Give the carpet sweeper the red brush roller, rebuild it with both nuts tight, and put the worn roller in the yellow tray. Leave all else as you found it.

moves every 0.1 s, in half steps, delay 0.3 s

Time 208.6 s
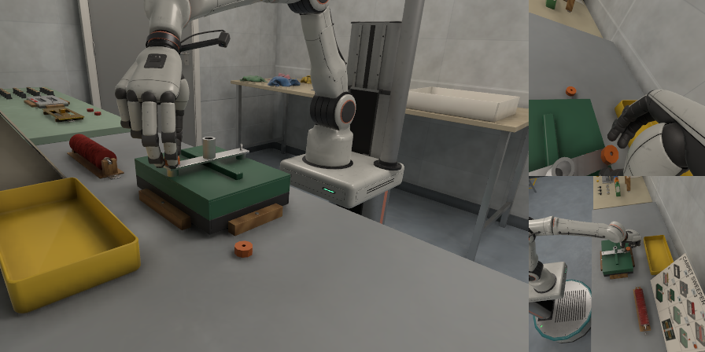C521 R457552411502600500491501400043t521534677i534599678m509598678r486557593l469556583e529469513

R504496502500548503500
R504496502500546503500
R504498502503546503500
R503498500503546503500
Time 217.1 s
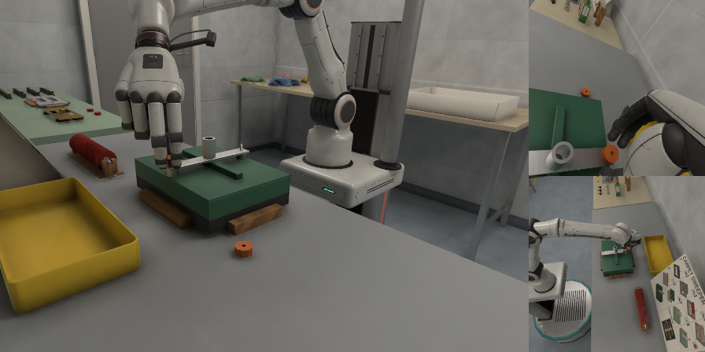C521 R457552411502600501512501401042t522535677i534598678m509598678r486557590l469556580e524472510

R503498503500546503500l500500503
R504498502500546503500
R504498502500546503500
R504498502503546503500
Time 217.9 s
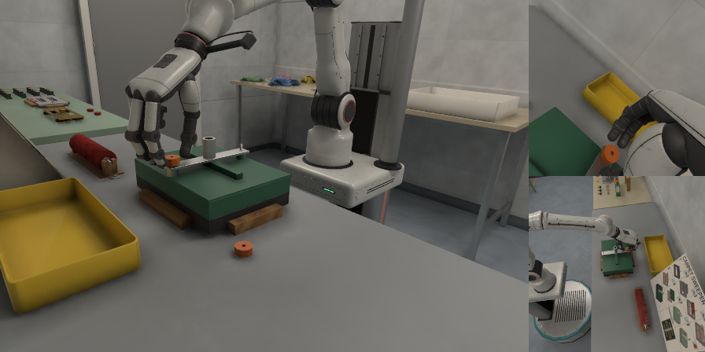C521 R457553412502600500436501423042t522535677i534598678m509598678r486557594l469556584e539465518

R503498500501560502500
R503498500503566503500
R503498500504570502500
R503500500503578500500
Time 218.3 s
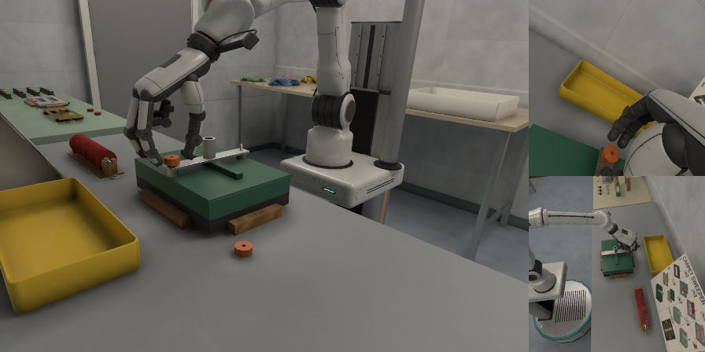C521 R458553412502600499413501451042t522535677i534598678m509598678r486557594l469556584e541465516

R500500500503584500500
R500502500504584499500
R503502500504580499500
R503502500504576499500
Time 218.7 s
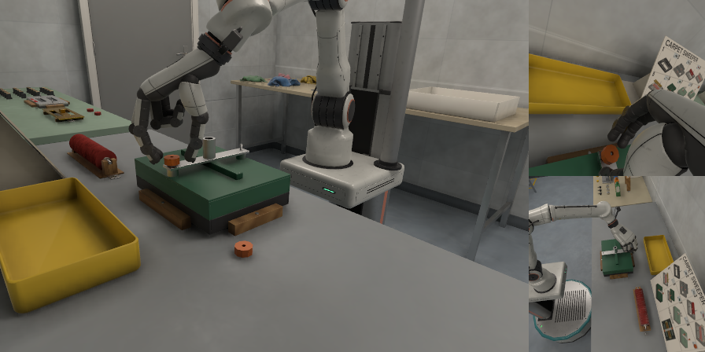C521 R458552412501600498400501504042t522535677i534598678m509598678r486557594l469556584e539469506

R500502500504568499500
R500504500503562497500
R501502502503556497500
R501502502503546497500
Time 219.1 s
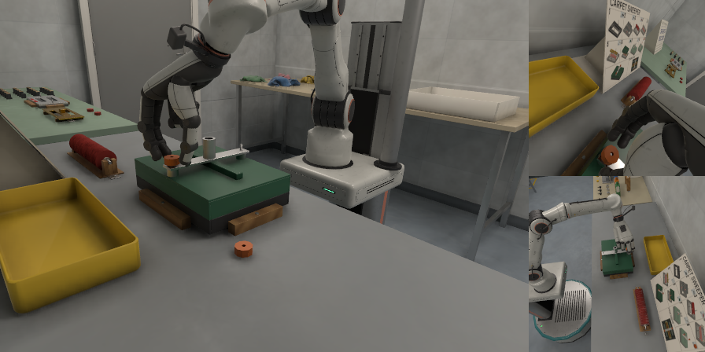C521 R458552411500600499421501561042t522535677i534598678m509598678r486557594l469556584e533479489

R501504502502526499500
hold
hold
hold
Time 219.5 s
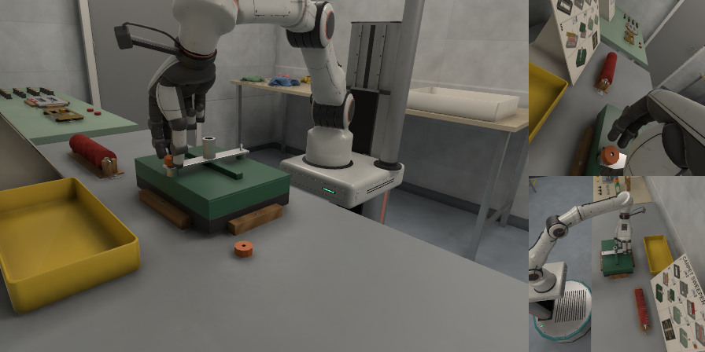C521 R458553411500600500455500589042t522535677i534598678m509598678r486557594l469556584e524494476

Rt500505500i500495500m500494500
Ri500494500
Rt500505500i500494500m500494499
Rt499504500i500494500m500494499
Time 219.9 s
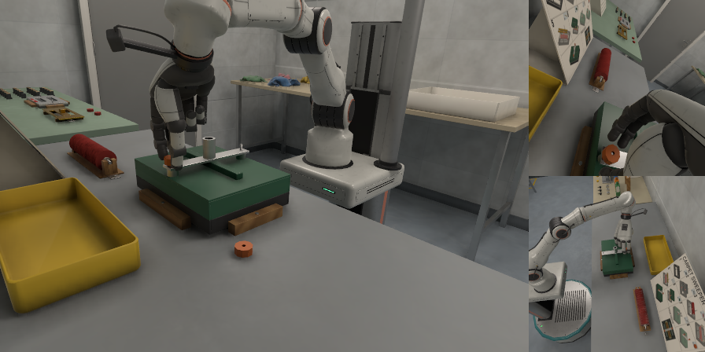C521 R458553411500600500456500590042t522535677i534598678m509598678r486557594l469556584e524495476

Rt499504500i500494500m500494500
Rt500504500i500494500m500495500
Rt500504500i500499500m500495500
Rt500501499i500498499m500499499
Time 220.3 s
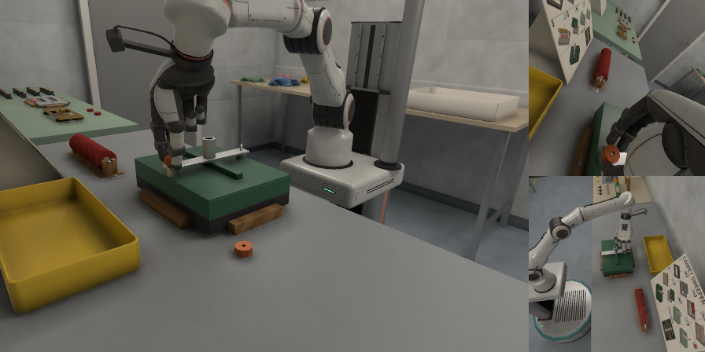C521 R458553411500600500456500590027t521541677i534590678m509589678r486557594l469556584e524495476

Rt500505498i499495498m500497498r500500498l501500499
Rt501510497i499493498m500495498r500500496l501500496
R500496503499490498500t501511497r500500496
R501496504499468498500t501510498r500500496l501501496
R501496504500452500500m499495498r500500496l501501497
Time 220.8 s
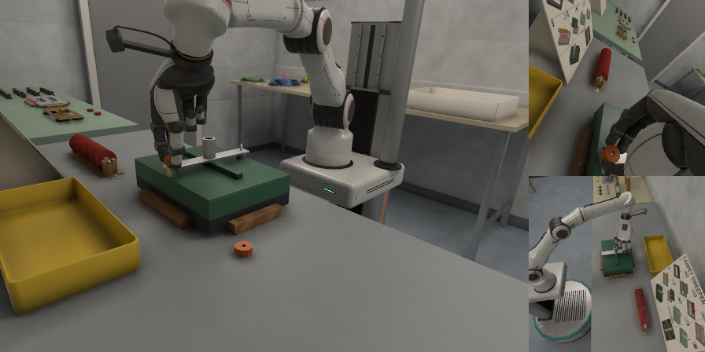C521 R458553411500600500456500590022t521544676i534587678m509587678r486557593l470556584e524495476

R503496503498446501500t501511497i499494498r500500496l501501497
R501496504498440501500t500512497i499493498r500501496l500501497
R501496504498430501500t500511497r500501496l500501497
R501496504497422500500r499501496l500501497
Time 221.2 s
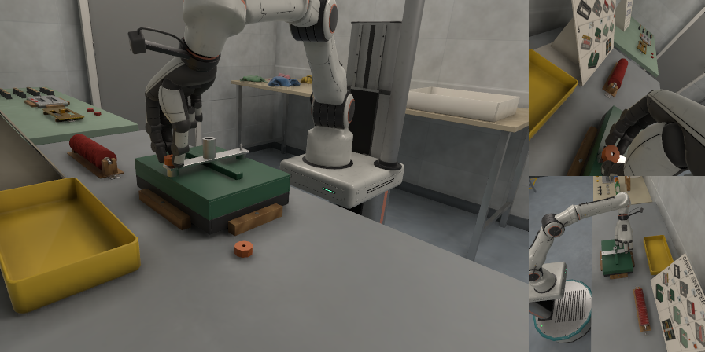C521 R458553411501600501430500572020t522545676i534587678m509585678r486557587l470557578e530484484

R501496504496418501500
R501496504496414501500r499501497l500501497
R501496504496416501500
R499496506496424501500r500502498l500501499
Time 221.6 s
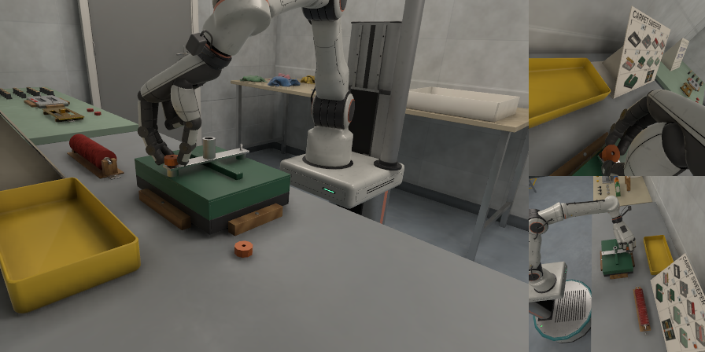C521 R458553411502600501405501530020t521545676i534587678m508585677r486558582l470558574e535475495

R501498504497432500500
R501498504497436500500
R501496504497442500500i498492498r499502499
R501496504497450500500
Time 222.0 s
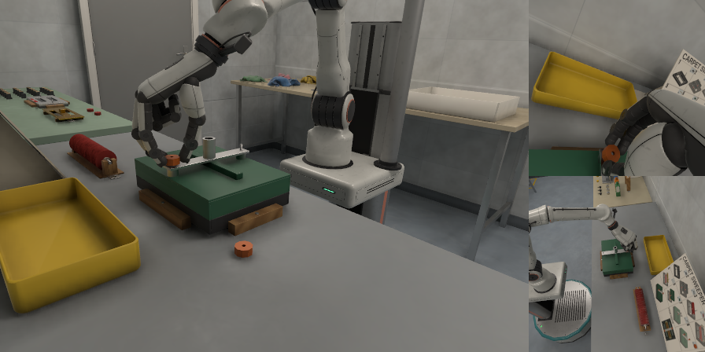C521 R458553411501600502407501464019t521545676i534587678m508585677r486559580l469560572e541466513

R498496504497454500500
R498496504496454498500
R498498504496454498500
R498496504497454500500
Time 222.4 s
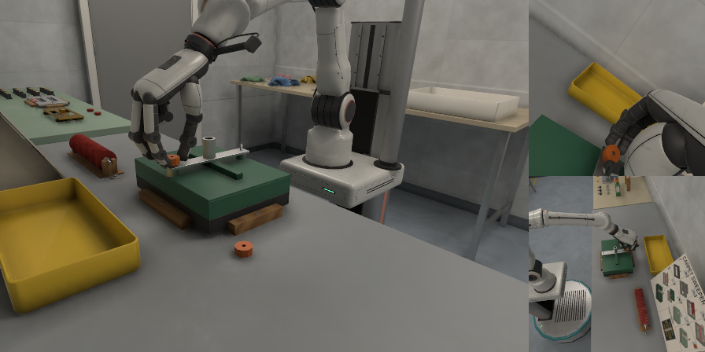C521 R458553411500600502426501433020t521545676i534587678m508586678r485561579l469560572e541465517

R500496503499454498500
R500498503499452498500
R500496503499452498500
R500496503499448498500
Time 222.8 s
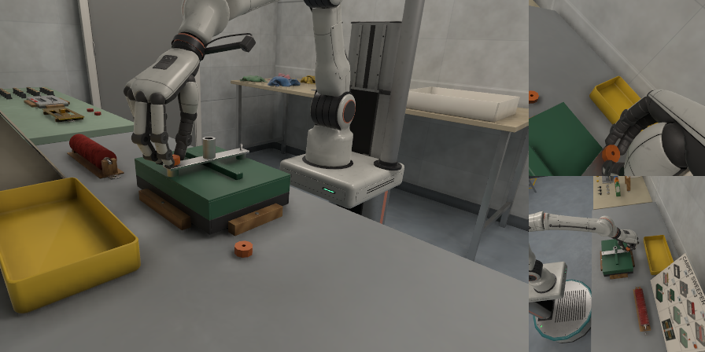C521 R458553411500600501458501409020t521545676i534587678m508585678r485561579l469560572e537466517

R498496501499440498500
R498496501499432498500
R498496501500430497500
R498496501500426497500
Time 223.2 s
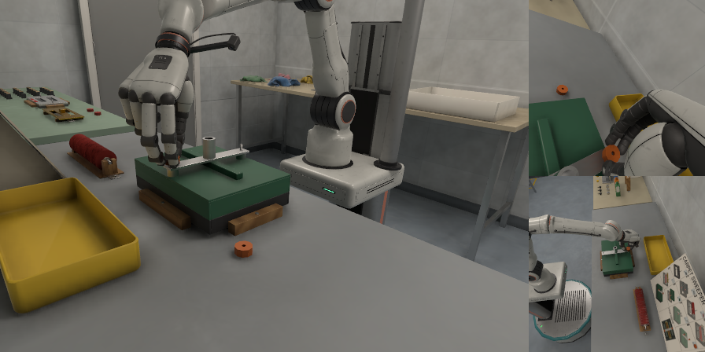C521 R457553411499600500491500400020t521545676i534587678m508585678r485561579l469560572e532468514

R498496501500420497500
R498496501500422497500
R498498501502432496500
R500498500502436496500
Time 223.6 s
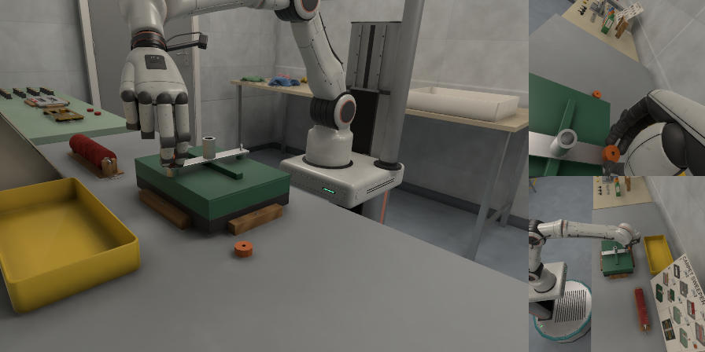C521 R457553411499600499545500411020t521545676i534587678m508585678r485561579l469560572e519475507

R500496500503444497500
R500498500503468497500
R501498502503490497500
R501498502502498499500
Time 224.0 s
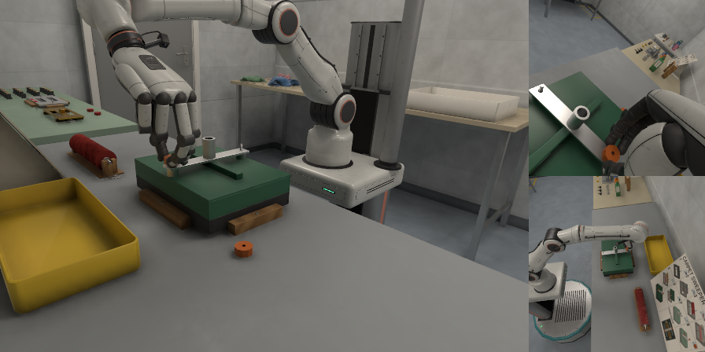C521 R457553411500600498583499445020t521545676i534587679m508585678r485561579l469560572e506490495

hold
Rt500506498i499495498m500498499
R500496503500504500500t500502500i500498500m500499500
R500496503500506500500t500499500i500501500m500501500
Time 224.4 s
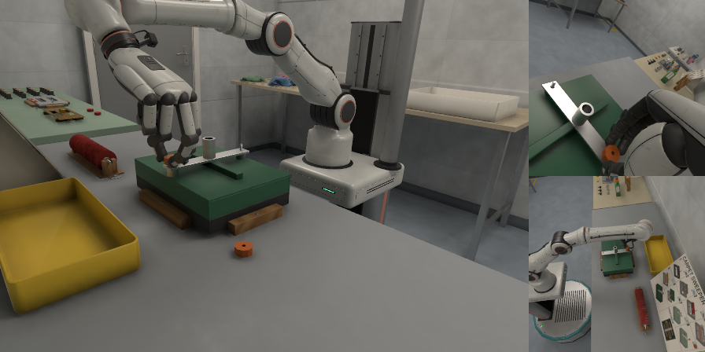C521 R457553411501600499588499453020t522545676i534587679m508585677r485561579l469560572e502497491

R500496503500506500500t500499500i500501500m500502500
R500498503500512500500t500498500i500502500m500502500
R500496503500534500500t500498500i500502500m500502500
R501496504500554500500t500494500i499508500m500507500r500499502l500499502
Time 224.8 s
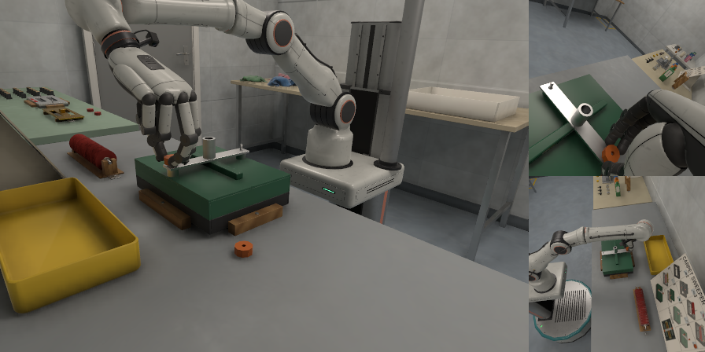C521 R457553411501600499587499450022t521543676i534588679m508586678r485561579l469560572e503496491

R501494504498562501500t500492500i499511499m500510500r500498506l501497504
R501496504497570503500t500495500i499507499r500498505l501497508
R501496504497578503500r500498508l501499504
R502494506497580503500t500499500i500499500m501501500r500500505l500500502
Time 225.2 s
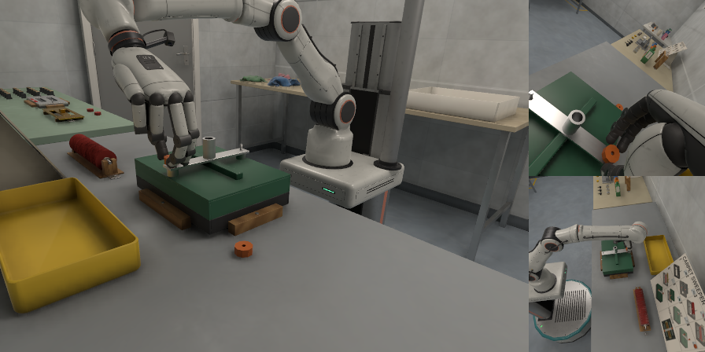C521 R457553411502600501569499427033t521539676i534594679m508592678r485560581l468559574e507488496

R504494505497574503500r500501505l500500502
R503496503498568504500r500500503
R503498503498564504500r500500503l501500502
R503496503498558504500r500499502l501500502
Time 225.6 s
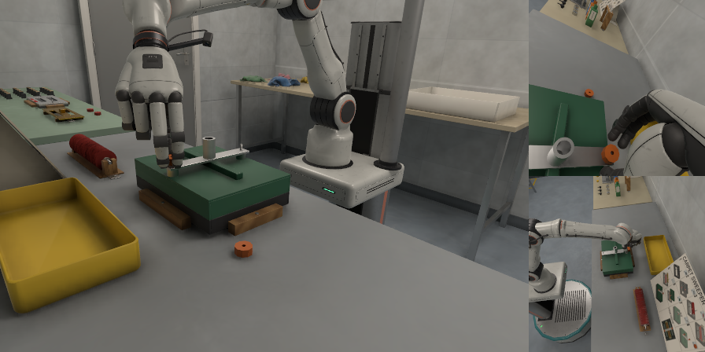C521 R457552411502600501517500402042t521535676i533599678m509598678r486558589l469557579e521474508

R503496503500552503500r500499502l501500502
R504498502500548503500
R504498502500548503500l500499501
R504498502500548503500l500499501
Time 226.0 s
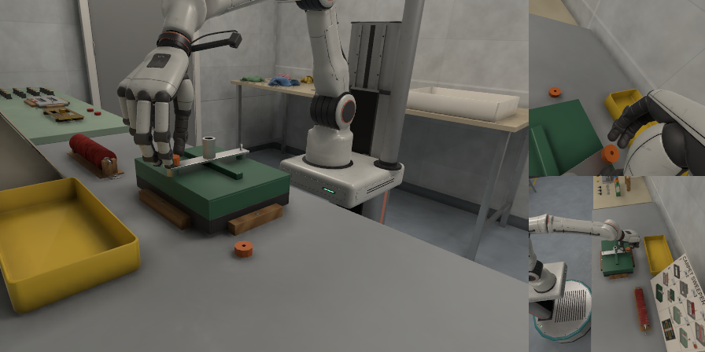C521 R457552411502600500466501406042t521535676i533598678m509598678r486557593l469557583e534467516

R503498503503546503500l501499501
R504498502503546503500
R503498500501546502500
R503498500501546502500
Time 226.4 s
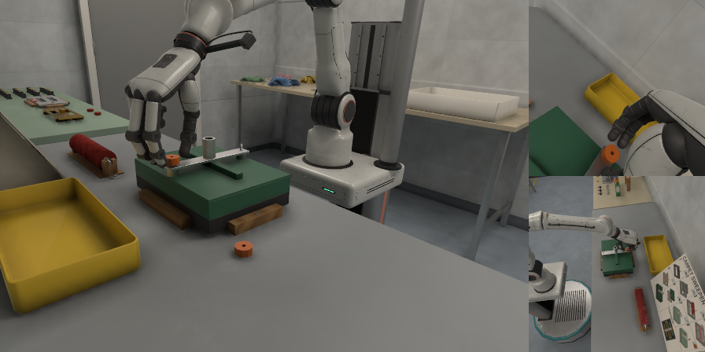C521 R458553412502600499438501422042t521535676i533598678m509598678r486557594l469556584e539465518

R501498502501552502500
R501498502503560503500
R501498502504566502500
R502498499504572502500
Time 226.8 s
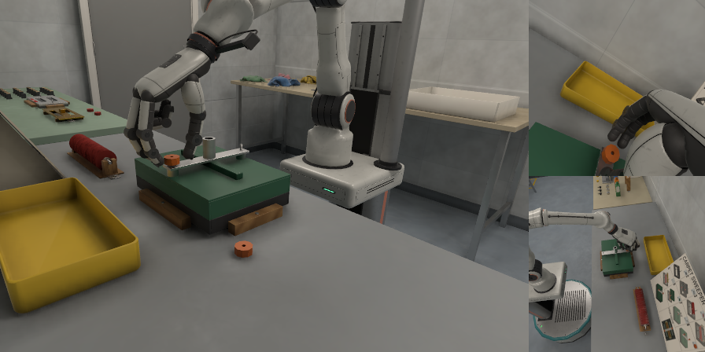C521 R458552412502600499414501449042t521535676i533598678m509598678r486557594l470555584e541465517

R503500500503578500500
R503502500503584500500
R500502500504584499500
R500502500504582499500
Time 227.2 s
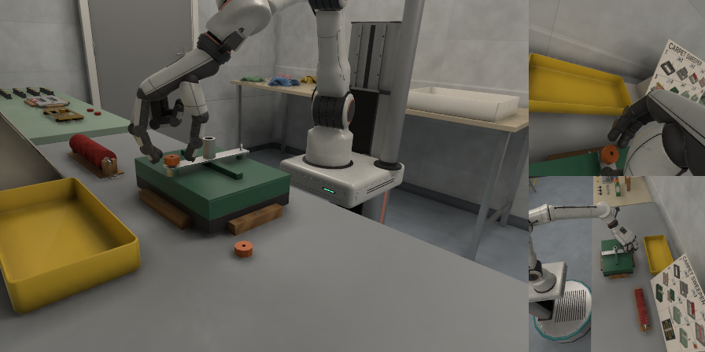C521 R458552412501600499400501499042t521535676i533598678m509598678r486557594l470555584e540467509

R500502500504576499500
R501502502504566499500
R501502502503560497500
R501502502503556497500
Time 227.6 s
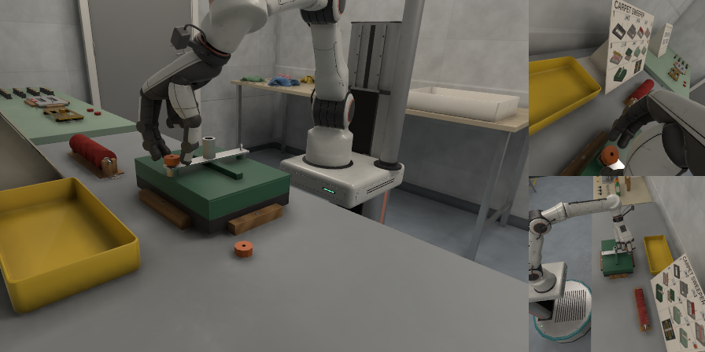C521 R458552411500600499423501563042t521535676i533598678m509598678r486557594l470555584e532480488

R501504502502542499500
R501504502502520499500
hold
hold
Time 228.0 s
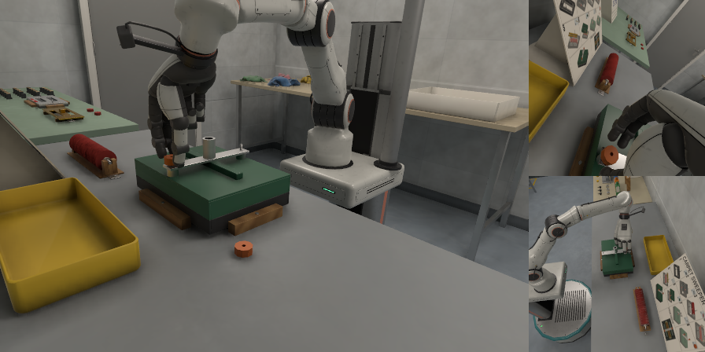C521 R458553411500600500451500587042t521535676i533598678m509598678r486557594l470555584e526490479

hold
Rt500504500i500495500m500495500
hold
Rt500504500i500495500m500495500
Rt500503500i500495500m500495500
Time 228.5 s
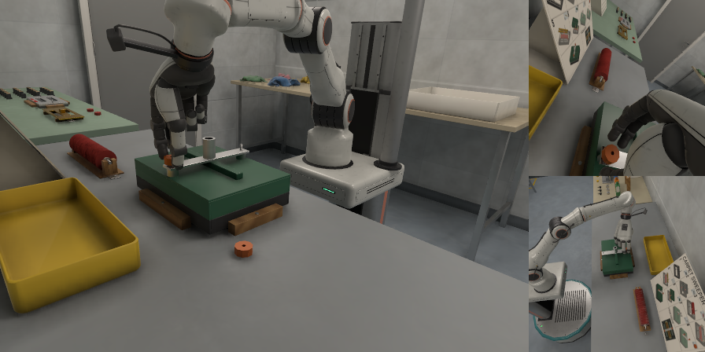C521 R459553411501600500456500590042t521535676i533598678m509598678r486557594l470555584e524494476

Rt500503500i500495500m500495500
Rt500503500i500495500m500495500
Rt500504500i500495500m500495500
Rt500504500i500499500m500495500
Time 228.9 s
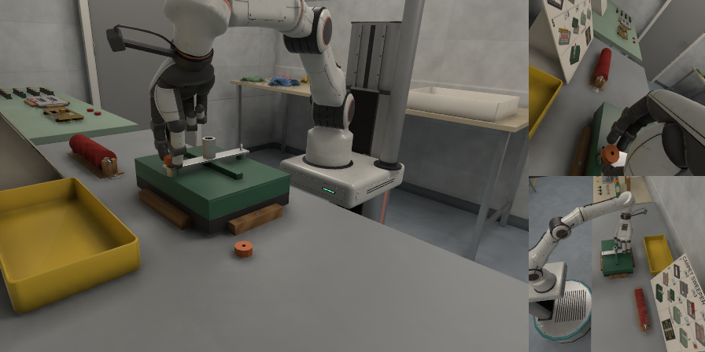C521 R459553411501600500456500590031t521540676i534592678m509591678r486557594l470555584e524495476

Rt500499500i500499499m500499499
Rt500504499i499496499m500498499r500500499
Rt501508498i499494499m499496498r500500496l500500496
Rt501507498i499495499l501501496
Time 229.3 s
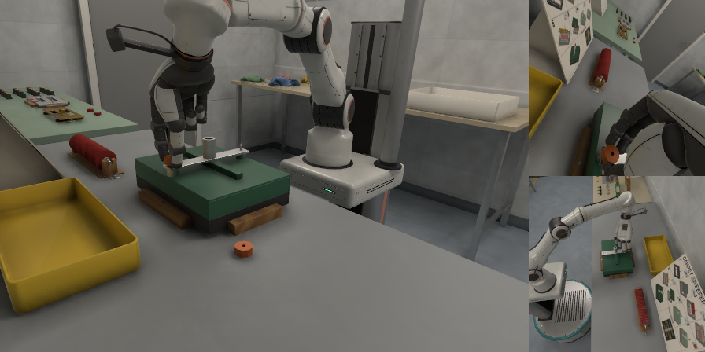C521 R458553411501600500456500590023t521543677i534588678m509586679r486557594l470555584e524494476

R500498503500488500500t501507498r500500496l501501496
R500498503500466500500i499495498r500500496l501501496
R500498503497450500500t501508498r500501496
R500498503497444500500t500509498i499494498m500496498r500501496l500501497
R500498503498438501500t500510497r500501496l500501497
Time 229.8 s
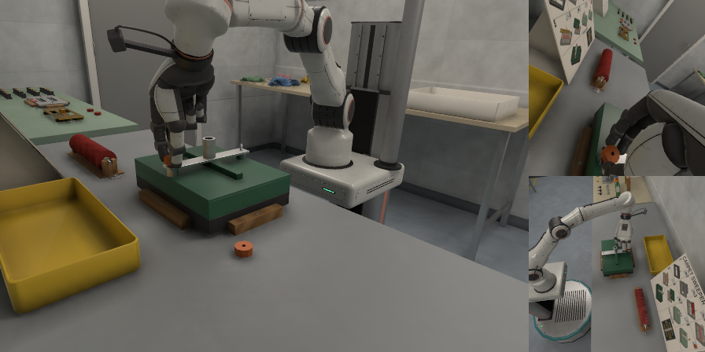C521 R458553411501600501452500588021t521543676i533587678m508585678r486557590l470556580e525493477

R503498503498428501500r500501496l500501497
R501496504497420500500r500501496l500501497
R501498504497416500500t500510498r499501497
R501498504496414501500
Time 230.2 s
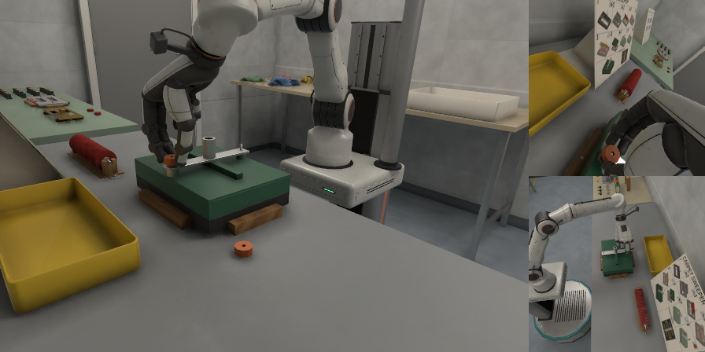C521 R458553411501600501421500561021t521544676i533587678m508585677r486558584l470558576e532480488

R501496504496418501500i499493498r499502499l500501499
R501496504496426501500
R501498504496434501500
R501498504497436500500
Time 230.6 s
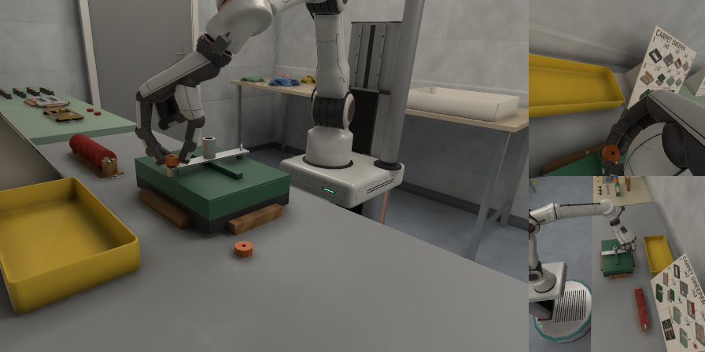C521 R458553412501600502400501494020t521544676i533587678m508585677r486559580l469559573e540468508

R500498503497442500500
R500498503496452498500
R501498504496456498500
R500498503497456500500
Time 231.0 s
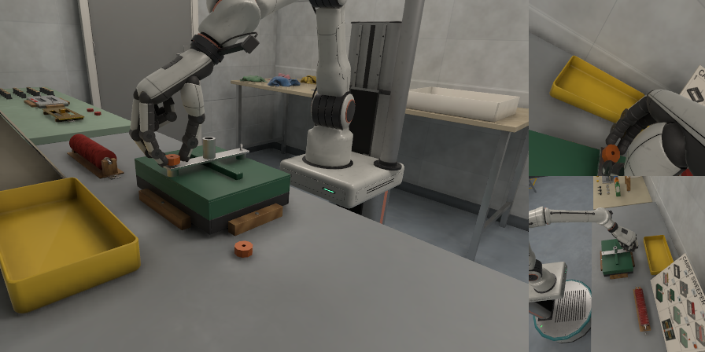C521 R458553412501600502413501451020t521545676i533588678m508586677r485560580l469560572e541466515

R500498503497454500500
R500498503499452498500
R500498503499454498500
R500498503499454498500
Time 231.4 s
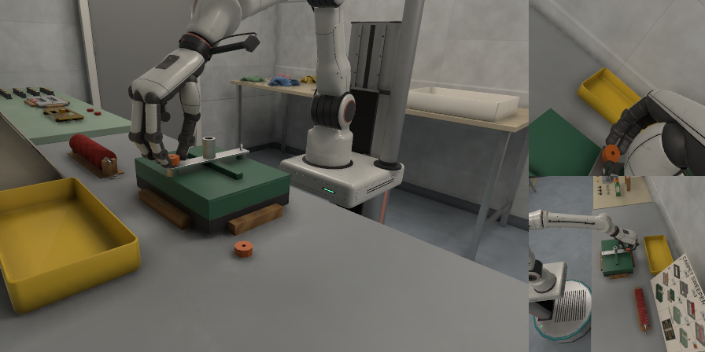C521 R457553411500600501436501423021t521545676i533587678m508586677r485560580l469560572e539465517

R500498503497452497500
R500498503497446497500
R500496503499438498500
R498498501499432498500
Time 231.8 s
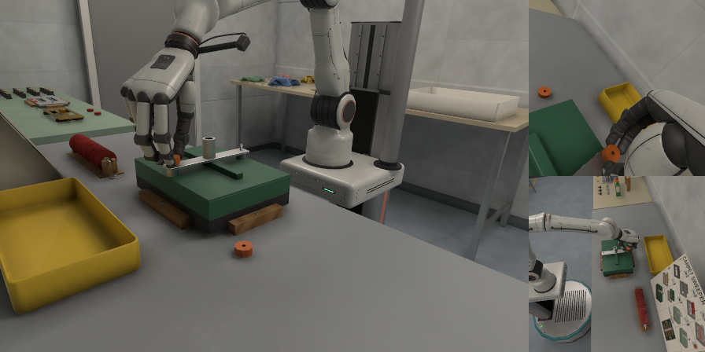C521 R457553411499600501468501405021t521545676i533587678m508586677r485560580l469560572e535467516

R498498501500428497500
R498498501500424497500
R500498500500420497500
R500498500502426496500
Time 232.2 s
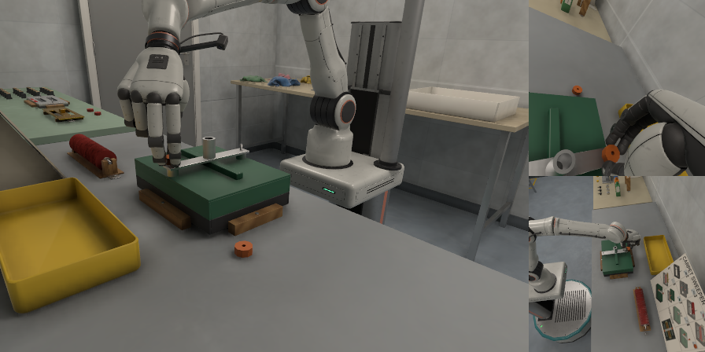C521 R457553411499600500513500401021t521545676i533587678m508586677r485560580l469560572e525471511

R500498500502434496500
R501498502502438496500
R501498502503448497500
R501498502503472497500
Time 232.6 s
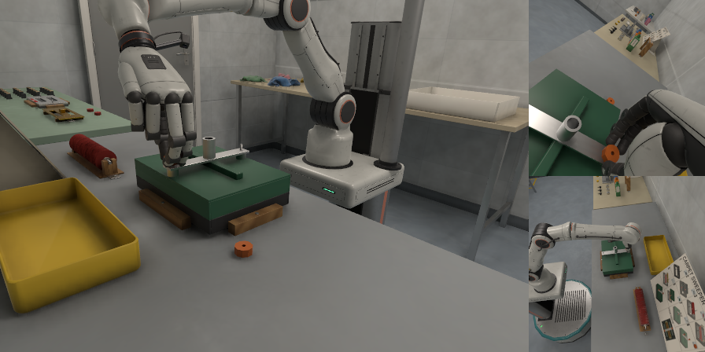C521 R457553411499600499566500425021t521544676i534587678m508585677r485560580l469560572e511483500

hold
hold
Rt499506498i499494498m500498499r500502499
Rt499503499i500497499m500499500r500501499
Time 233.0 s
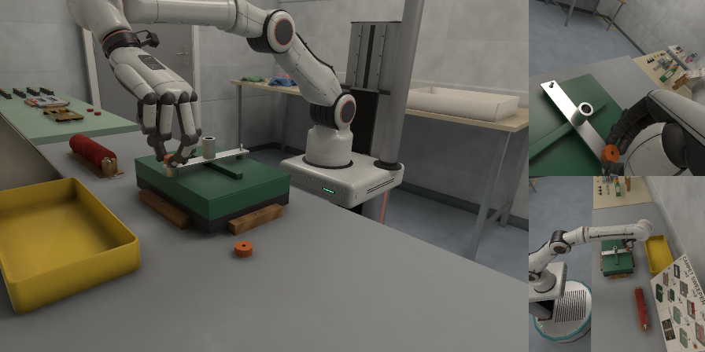C521 R457553410500600498588499453020t522544676i534588678m508585677r485560580l469560572e503496491

R500498503500504500500t500501500i500499500m500499500r500499500
R500498503500506500500t501500500i500501500m500501500
R500496503500506500500t500499500i500502500m500501500
R500496503500516500500t500498500i500502500m500502500
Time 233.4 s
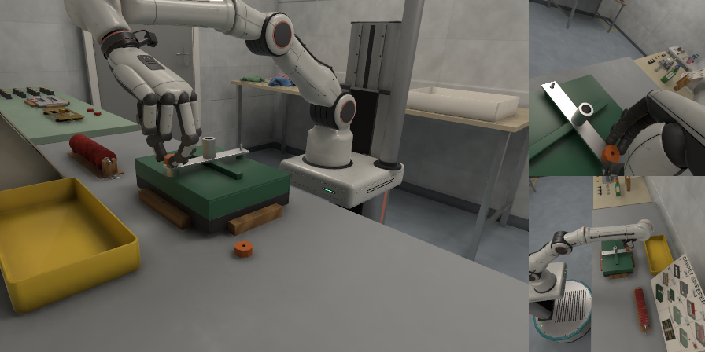C521 R457553410501600499588499453021t521544676i534587678m508585677r486561579l469560572e502497491

R501498504500538500500t500498500i500503500m500503500
R501496504500556500500t500493500i500507500m500510500r500499503l501498503
R501494504498564501500i500507500m500510500r500499505l500498505
R501494504497572503500i500505500r500499505l501497508
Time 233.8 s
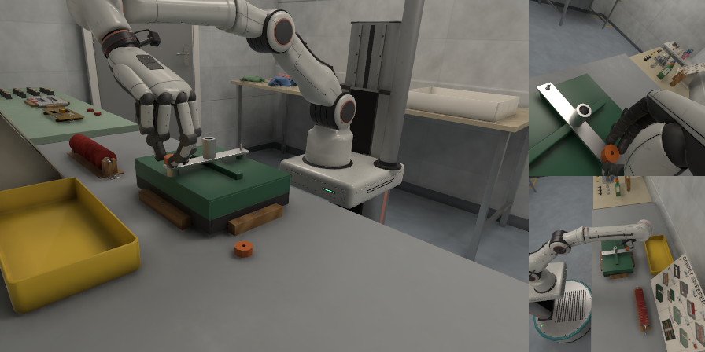C521 R457553410501600500584499446025t521542676i534590678m508587678r486560580l469560572e503495492

R501496504497580503500r500499509
R502494506497580503500r500499507l500501504
R504496505497574503500r500499506l501500502
R503496503498568504500r500500503l501500502
